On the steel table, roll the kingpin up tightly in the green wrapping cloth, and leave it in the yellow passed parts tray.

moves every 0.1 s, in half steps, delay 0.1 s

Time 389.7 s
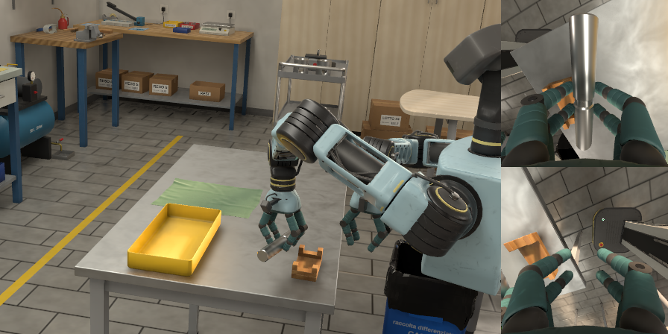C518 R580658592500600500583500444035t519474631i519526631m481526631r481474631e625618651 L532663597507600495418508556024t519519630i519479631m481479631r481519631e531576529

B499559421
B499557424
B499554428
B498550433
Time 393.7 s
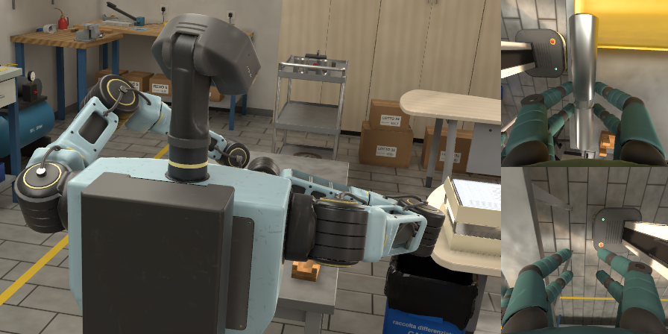C518 R511658539500600500483500401035t519474631i519526631m481526631r481474631e583618522 L495663584498600492517508598024t519519630i519479631m481479631r481519631e433576557

B500574446
B499574446
B499574446
B500575446
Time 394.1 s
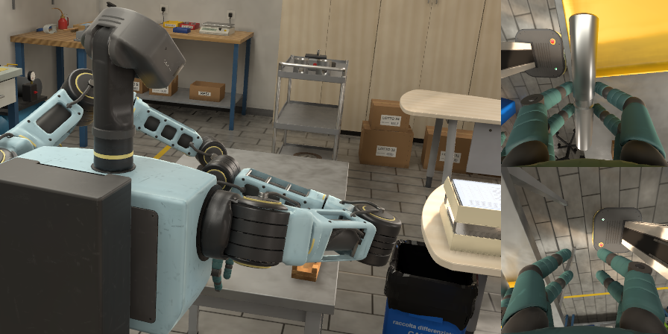C518 R490658538500600500467500405035t519474631i519526631m481526631r481474631e559618510 L482663586497600492533508594024t519519630i519479631m481479631r481519631e417576569

B500576445
B499576445
B499575445
B500575446
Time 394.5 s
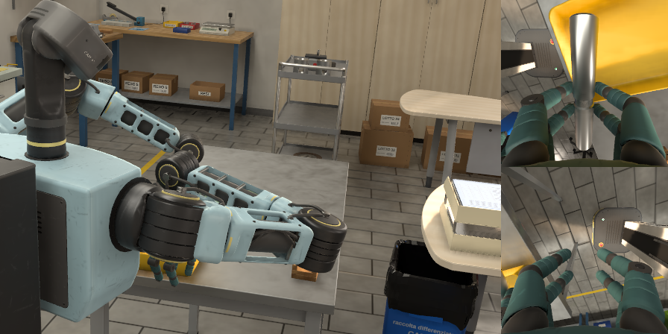C518 R469658541500600500452500412035t519474631i519526631m481526631r481474631e533618502 L469663590496600493548508587024t519519630i519479631m481479631r481519631e402576583

B500574446
B499574446
B499573447
B499572448
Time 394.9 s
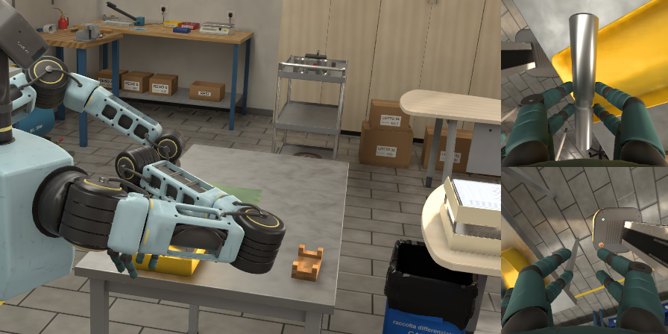C518 R450658547500600500438500421035t519474631i519526631m481526631r481474631e506618498 L458663595495600494562508578024t519519630i519479631m481479631r481519631e391576600

B500571448
B500570449
B499569450
B499567452
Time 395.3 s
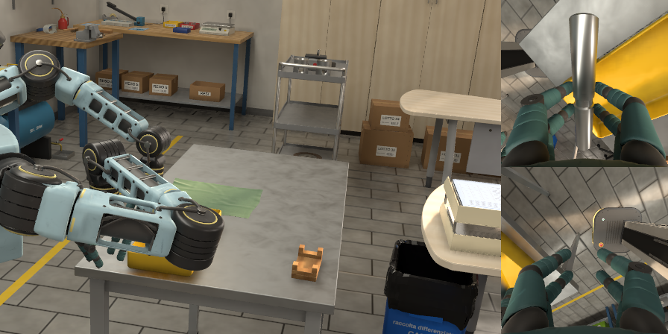C518 R432658556500600501427500432035t519474631i519526631m481526631r481474631e479618499 L447663602494600495573508568024t519519630i519479631m481479631r481519631e382576618

B499565453
B499563454
B499561455
B499559457
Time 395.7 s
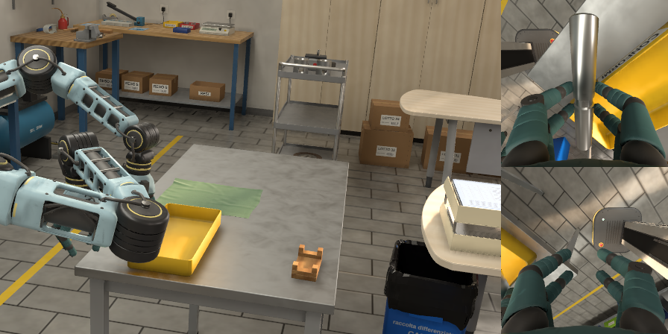C518 R417658567500600500418500443035t519474631i519526631m481526631r481474631e456618503 L439663610493600495582508556024t519519630i519479631m481479631r481519631e376576635

B499557459
B499555460
B499552462
B499550464
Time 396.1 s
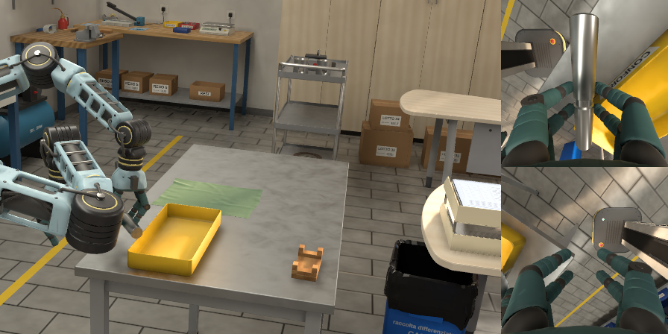C518 R405658578500600500411500454035t519474631i519526631m481526631r481474631e436618510 L433663618492600496589508545024t519519630i519479631m481479631r481519631e374576651

B499547466
B499544468
B498541470
B498538472
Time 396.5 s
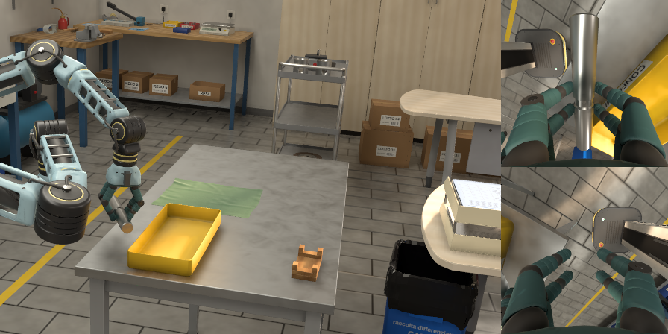C518 R397658588500600500407500464035t519474631i519526631m481526631r481474631e420618517 L428663626492600497593508536024t519519630i519479631m481479631r481519631e373576664

B499534475
B499531477
B499528479
B499525482
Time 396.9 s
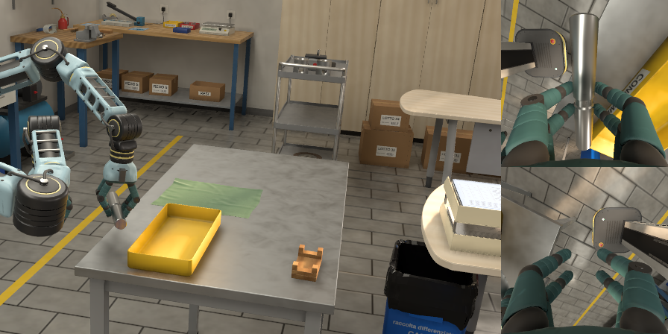C518 R391658596500600500404500471035t519474631i519526631m481526631r481474631e409618524 L425663631492600498595508528024t519519630i519479631m481479631r481519631e374576673

B499522485
B499519487
B499515489
B500511491
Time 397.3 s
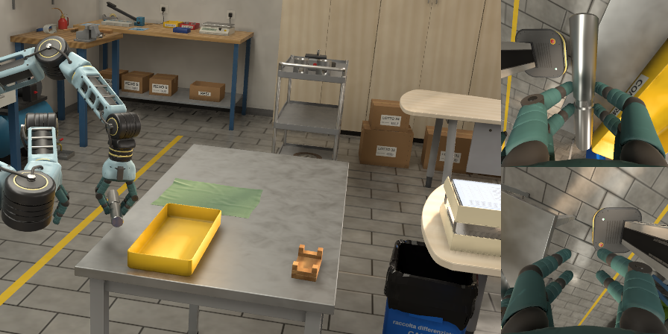C518 R388658602500600500403500476035t519474631i519526631m481526631r481474631e402618528 L424663635492600498597508524024t519519630i519479631m481479631r481519631e374576680

B500508494
hold
B500502499
B503505497
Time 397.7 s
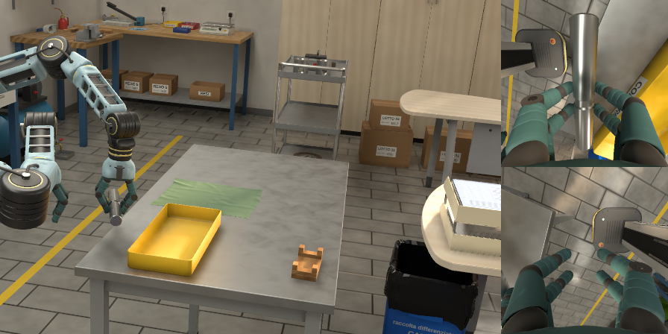C518 R387658604500600500402500478035t519474631i519526631m481526631r481474631e399618530 L424663636492600498597508522024t519519630i519479631m481479631r481519631e375576682

B507512494
B511519491
B515526488
B518532485
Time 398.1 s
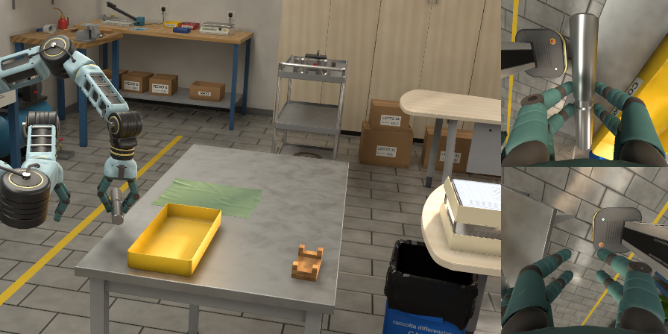C518 R388658607500600501402500480035t519474631i519526631m481526631r481474631e400618534 L425663638492600499598508520024t519519630i519479631m481479631r481519631e377576686

B522537483
B525542480
B528546478
B530550476
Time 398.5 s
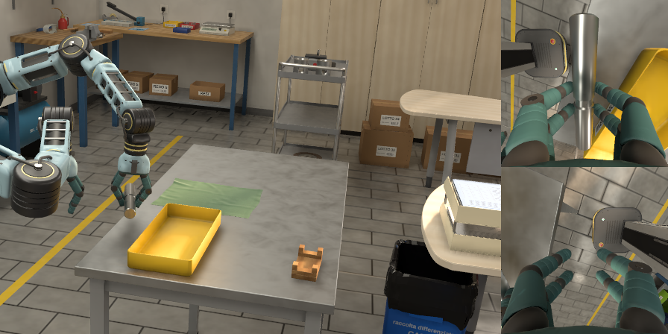C518 R394658620500600501401500485035t519474631i519526631m481526631r481474631e402618547 L432663650492600499598508515024t519519630i519479631m481479631r481519631e387576700

B532554474
B534557472
B535559471
B536560471
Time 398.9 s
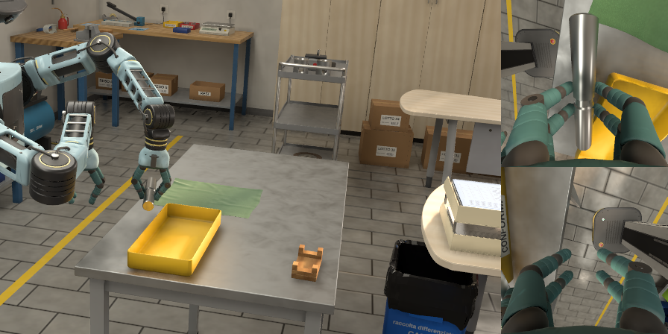C518 R403658639500600500400500492035t519474631i519526631m481526631r481474631e405618565 L444663666492600500599508507024t519519630i519479631m481479631r481519631e403576719

B537561471
B537561471
B536561471
B535559471
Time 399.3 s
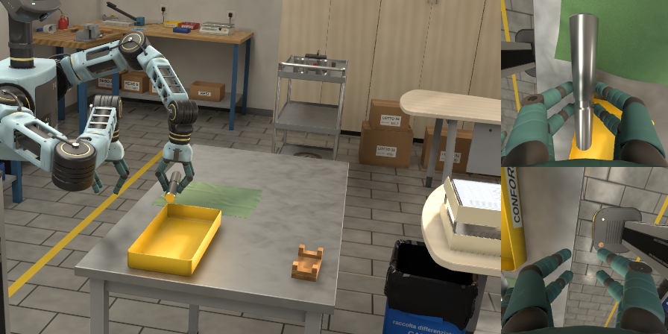C518 R416658660500600500400500501035t519474631i519526631m481526631r481474631e411618585 L459663683492600500600508499024t519519630i519479631m481479631r481519631e422576739

B534557472
B533554474
B531550476
Lt500482493i500534481 B528546478
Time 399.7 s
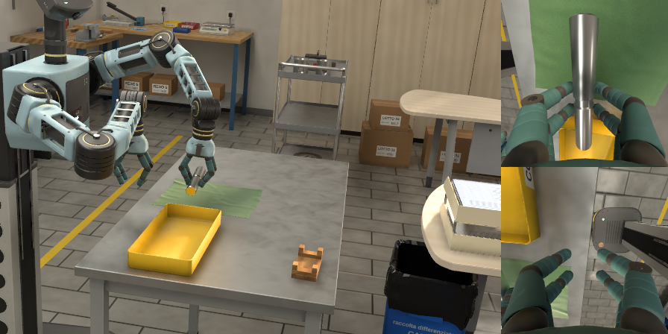C518 R430658679500600500400500510035t519474631i519526631m481526631r481474631e418618604 L474663698492600501599508490024t519519630i519479631m481479631r481519631e442576757

B524542480
B521537482
B518531485
B515525488
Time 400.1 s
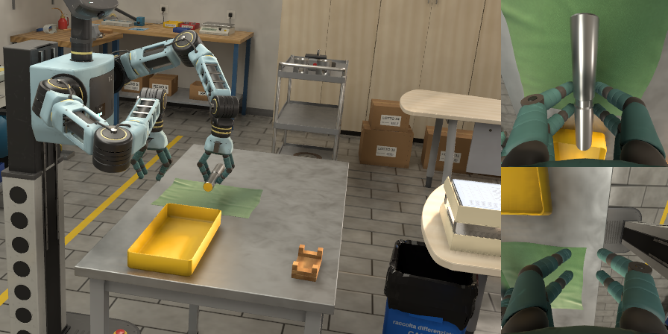C518 R441658691500600500401500516035t519474631i519526631m481526631r481474631e425618618 L487663707492600501598509484024t519519631i519480631m481480631r481519631e458576768

B511518491
B507512494
hold
hold
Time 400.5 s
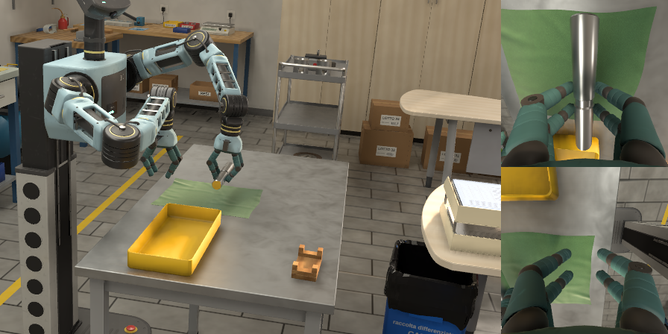C518 R446658697500600500402500519035t519474631i519526631m481526631r481474631e428618624 L493664712492600502598509481024t519519631i519480631m481480631r481519631e466576773

hold
hold
hold
hold
